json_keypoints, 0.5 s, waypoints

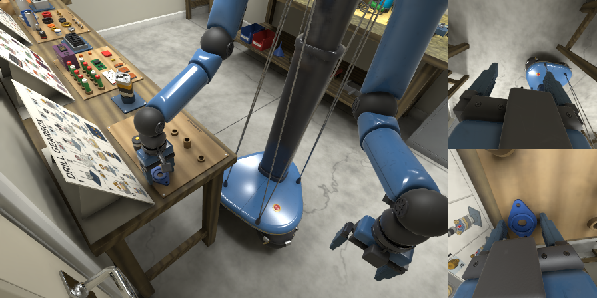R 561 -167 822, 0 0 -100, -98 19 0, 68. L 477 404 924, 0 0 -100, 0 -100 0, 94. Base. Camera 832 242 1484, -56 -36 -75, -61 79 7
{"right": {"points": [561.2, -166.9, 941.7, 604.5, -174.8, 821.7, 518.1, -158.5, 821.7]}, "left": {"points": [476.6, 403.6, 1043.7, 476.6, 346.6, 923.7, 476.6, 460.6, 923.7]}, "base": [0.0, 0.0, 0.000]}

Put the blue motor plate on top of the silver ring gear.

{"right": {"points": [560.7, -166.2, 942.0, 593.4, -171.7, 822.2, 529.7, -159.7, 821.8]}, "left": {"points": [476.9, 404.1, 1043.6, 476.8, 347.2, 923.6, 476.8, 461.2, 923.6]}, "base": [0.1, 0.4, 0.000]}
